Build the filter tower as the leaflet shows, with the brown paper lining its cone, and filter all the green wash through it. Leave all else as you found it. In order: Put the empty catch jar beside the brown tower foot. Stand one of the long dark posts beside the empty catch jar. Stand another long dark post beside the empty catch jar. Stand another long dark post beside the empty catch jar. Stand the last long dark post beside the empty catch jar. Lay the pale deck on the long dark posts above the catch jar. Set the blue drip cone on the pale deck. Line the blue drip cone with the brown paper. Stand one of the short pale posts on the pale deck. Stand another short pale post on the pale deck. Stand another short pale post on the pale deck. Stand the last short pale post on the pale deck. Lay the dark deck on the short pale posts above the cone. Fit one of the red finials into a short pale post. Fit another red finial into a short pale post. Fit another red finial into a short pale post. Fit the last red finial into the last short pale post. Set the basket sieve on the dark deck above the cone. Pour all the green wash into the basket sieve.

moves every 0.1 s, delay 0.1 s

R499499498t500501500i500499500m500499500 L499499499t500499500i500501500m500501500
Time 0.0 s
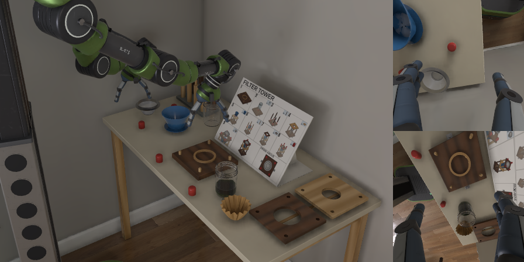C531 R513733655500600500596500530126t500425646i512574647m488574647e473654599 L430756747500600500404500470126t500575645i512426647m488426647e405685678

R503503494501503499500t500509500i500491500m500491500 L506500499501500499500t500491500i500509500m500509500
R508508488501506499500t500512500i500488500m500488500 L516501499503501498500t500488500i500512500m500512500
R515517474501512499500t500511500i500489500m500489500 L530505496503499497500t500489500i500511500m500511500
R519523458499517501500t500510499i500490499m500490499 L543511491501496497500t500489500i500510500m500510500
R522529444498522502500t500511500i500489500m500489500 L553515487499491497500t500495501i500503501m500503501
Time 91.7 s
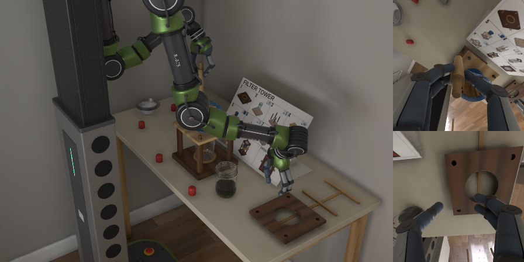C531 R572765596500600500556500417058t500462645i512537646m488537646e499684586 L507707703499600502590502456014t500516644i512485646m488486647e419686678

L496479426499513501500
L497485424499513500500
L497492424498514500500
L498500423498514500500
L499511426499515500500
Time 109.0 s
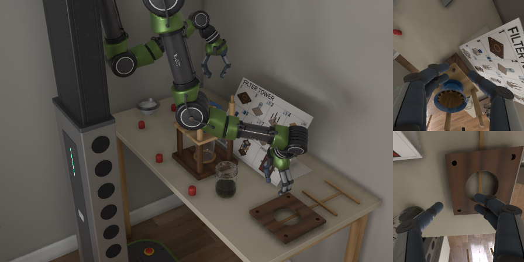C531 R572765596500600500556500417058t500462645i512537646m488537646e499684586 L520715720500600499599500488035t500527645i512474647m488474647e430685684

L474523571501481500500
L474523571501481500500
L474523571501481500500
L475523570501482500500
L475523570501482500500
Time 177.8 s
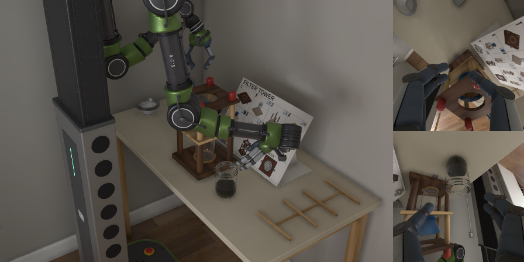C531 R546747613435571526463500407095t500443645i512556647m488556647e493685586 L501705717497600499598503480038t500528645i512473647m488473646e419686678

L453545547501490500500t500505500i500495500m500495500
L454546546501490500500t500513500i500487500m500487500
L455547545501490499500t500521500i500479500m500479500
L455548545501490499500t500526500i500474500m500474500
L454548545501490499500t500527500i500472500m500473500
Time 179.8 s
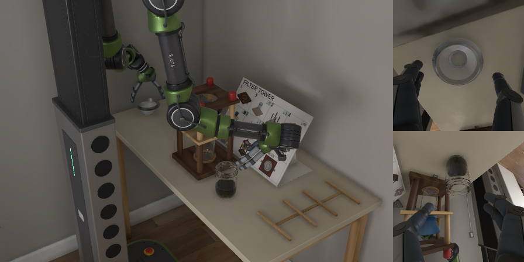C531 R546746613435571526463500407095t500443645i512556647m488556647e493685586 L443772778500600499597500522126t500575645i512426647m488426647e421685694

hold
hold
R500509498500501500500 L501505499
R501519495500503500500 L501511499
R502531493500507501500 L502518499
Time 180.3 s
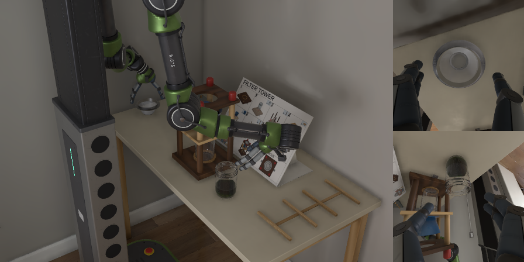C531 R547748613435571526462500407095t500443645i512556647m488556647e493685586 L443774778500600500597500522126t500575645i512426647m488426647e421684694

R502538491500510501500 L502522499t500495500i500504500m500505500
R498536494500509500500 L501521499i500505500
R495529497500507500500 L500518499t500495500
R494518500 Lt500495500i500504500m500504500
Lt500495500i500504500m500504500
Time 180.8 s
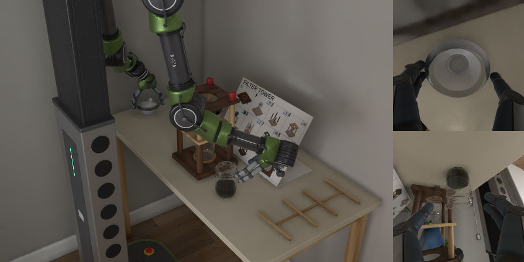C531 R547760611437570533453500412095t500443645i512556647m488556647e495685585 L444782778500600500597500522122t500570646i512431647m488431647e421684698

R497503500 Lt500495500i500504500
Lt500495500i500504500m500503500
Lt500501500i500499500m500503499
Lm500504499
Lt500496501i500503501m500501500
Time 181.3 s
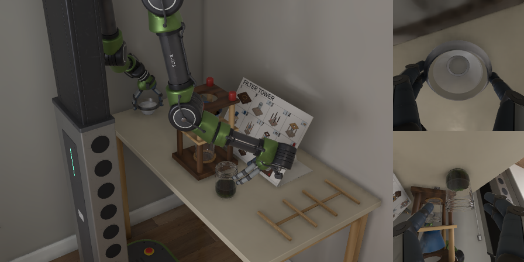C531 R546762612438571533452500412095t500443645i512556647m488556647e495685585 L444782778500600500597500522115t500566645i512434647m488436647e421684699

L499498499t500488502i500508502m500503502
L500489499t500482502i500512502m500507502
L501478497500501500500i500512502m500511503
L507462489500503500500i500513502m500512502
L513450479500506500500
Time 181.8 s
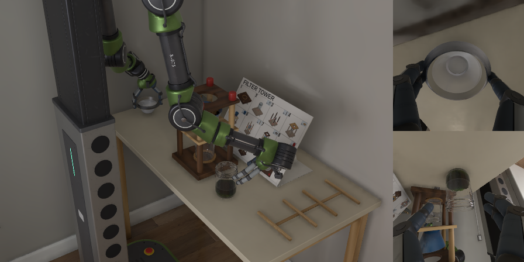C531 R546762612438571533452500412095t500443645i512556647m488556647e494685585 L444779777500600500598500522110t500562646i512435647m488435647e421684698

L520444467500509500500m500512502
L526442458500511500500
L530444452500513500500
L532446449500514500500
L533448448499515500500
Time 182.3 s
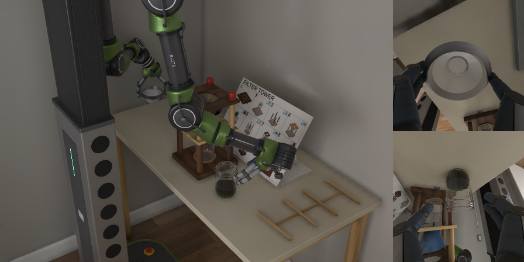C531 R546762612438571533452500412095t500443645i512556647m488556647e494685585 L452759764500600500600500509110t500563646i512436647m488436647e420686681

L533449447499516500500
L534450447499516500500
L534451446499516499500
L534452446499516499500
L534452446499516499500
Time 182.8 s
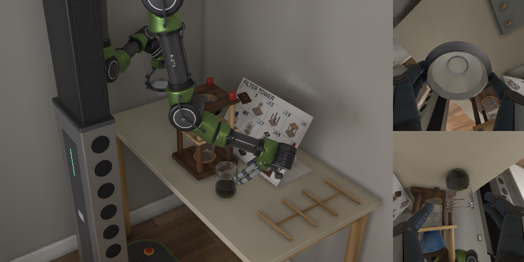C531 R546762612438571533452500412095t500443645i512556647m488556647e495685585 L465739745499600500599501489110t500563646i512436647m488436647e415685668

L535452446499516499500
L535452446499517500500
L535452445499517500500
L534453445499517500500
L534453444499517499500
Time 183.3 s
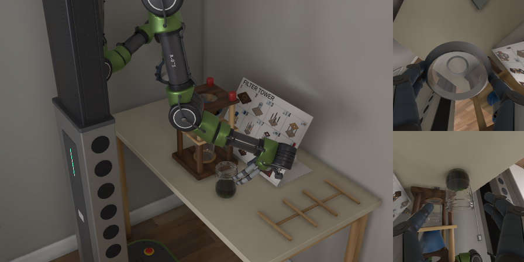C531 R546762612438571533452500412095t500443645i512556647m488556647e495685585 L479721724499600501595501468110t500563646i512436647m488436647e409684665

L535454444499517499500
L536455443499517499500
L537458442499517499500
L538462441499517499500
L539466439499518500500
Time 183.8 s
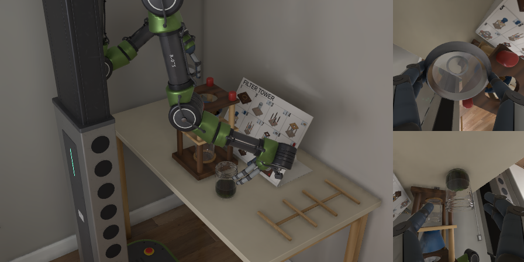C531 R546762612438571533452500412095t500443645i512556647m488556647e495685585 L492704703499600501585501448110t500563646i512436647m488436647e409685672

L540475437499518500500
L541485436499519500500
L538501442499517499500
L532515450499514499500
L522524466499510499500
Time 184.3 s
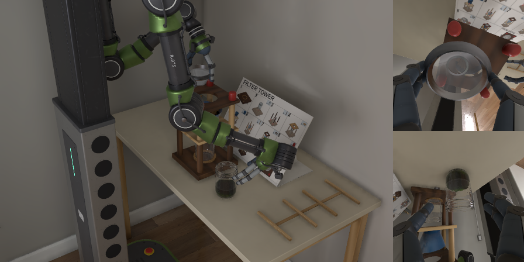C531 R546762612438571533452500412095t500443645i512556647m488556647e495685585 L507698680499600501571501430110t500563646i512436647m488436647e421686679

L512525480
L505519491
hold
hold
hold
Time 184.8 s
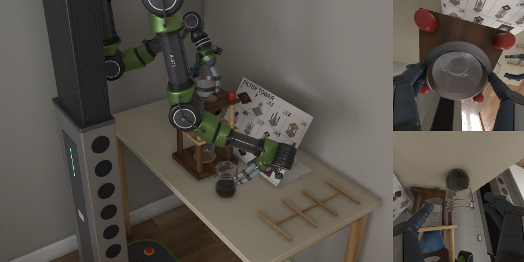C531 R546762611438571534452500412095t500443645i512556647m488556647e494685585 L511705673500600500566500425110t500563646i512436647m488436647e422686679

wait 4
L498500500
hold
hold
L498506501498500501500
L498513502496500502500
L498519502496500502500
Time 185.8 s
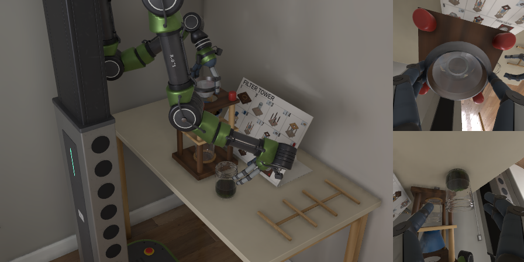C531 R546762611438571534452500412095t500443645i512556647m488556647e495685585 L511706673500600499566500425110t500563646i512436647m488436647e422686678

L499520502
L499519501
L498517500t500490502i500508502m500509502
L498513500t500497501i500503501m500503501
Lt500501500i500499500m500499500
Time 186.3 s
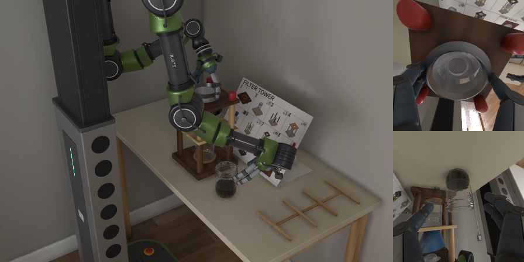C531 R546762612438571534452500412095t500443645i512556647m488556647e495685585 L511713674498600496566499425110t500563646i512436647m488436647e420686678

L499504500t500502500i500498500m500498500
Lt500503500i500497500m500497500
L499503500499500500500t500504500i500496500m500496500
L498502501t500510500i500493500m500493500
Li500493500m500493500
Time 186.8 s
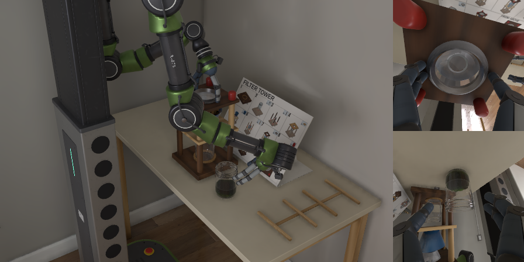C531 R546762611438571534452500412095t500443645i512556647m488556647e495685585 L512714673498600498566500425118t500567645i512431646m488432647e420686678

L497502501t500507500i500494500m500494500
Lt500503500
hold
Li500500501
R496503502 L498497500t500499500i500501501
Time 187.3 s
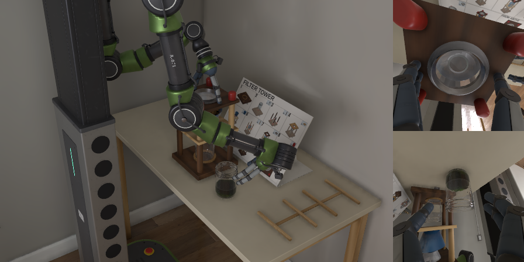C531 R546762611438571534452500412095t500443645i512556647m488556647e495685585 L511715674497600497566499425126t500577645i512423646m488424647e420686678

R490509505500500499500 L498489501m500501500
R483517509 L499478504i500503501
R476525513 L501468509499499499500t500499500m500502500
R472530515500500499500 L505464520499498498500i500502500
R471531515 L510466536498496497500
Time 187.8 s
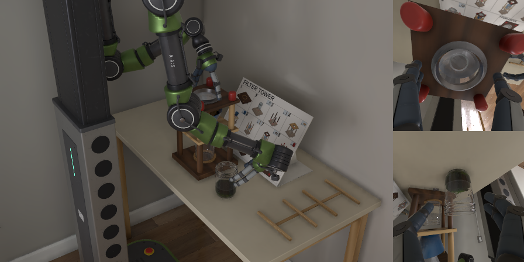C531 R542766614438571533452500412095t500443645i512556647m488556647e493685586 L512710674498600496566499425126t500576645i512425647m488425647e421686679

R473529514t500505500i500495500m500495500 L515474552497494496500
R477525511 L518486564497492495500
R482518509t500505500i500495500 L520498570497492495500
R489511505t500505500i500495500m500495500 L520506572498491495500
Rt500505500i500495500m500495500 L520511571498492495500
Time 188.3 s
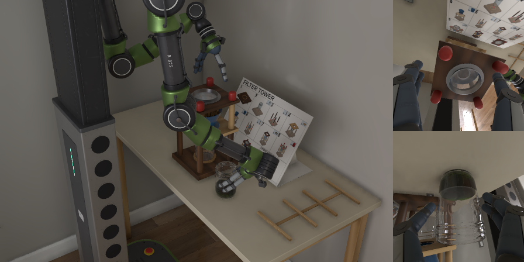C531 R532777619438571533453500412086t500448645i512551647m488551647e489686586 L518701695504600492572492431126t500575645i512426647m488426647e432685684

Rt500505500i500495500m500495500 L520513570498492495500
Rt500505500i500495500m500495500 L519513567498493495500
Rt500505500i500495500m500495500 L518511562498494495500
Rt500501500i500495500m500495500 L515508553499496496500
Rt500505500i500497500m500496500 L511505542
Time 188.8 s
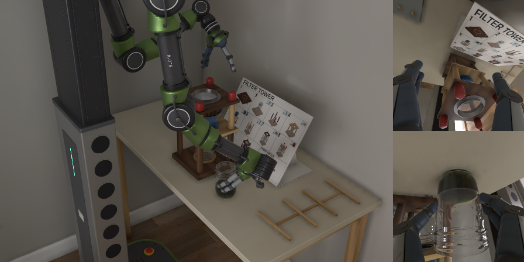C531 R532778619438571533452500412075t500453645i512546647m488546647e489686586 L526706719510599489577485438126t500575645i512426647m488426647e439683691

Rt500518498i500487499m500487499 L507502529500499498500
Rt500531494i500477497m500477497 L504500516
Rt500535492i500473496m500473496
Rt500535491i500472495m500471495
R499494499i500471495
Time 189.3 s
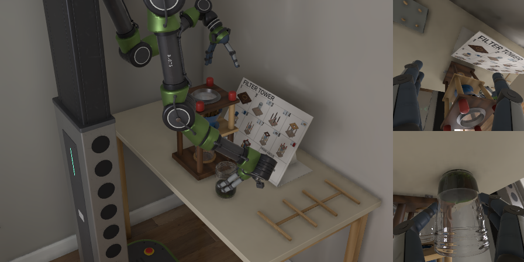C531 R532778619438571533452500412071t500456645i512544646m488545646e489686586 L529707730513599489578483440126t500575645i512426647m488426647e443681697

R499485499
R499470501t500534492m500470495
R499452502500499499500
R499437505500498499500
R499428508501497498500
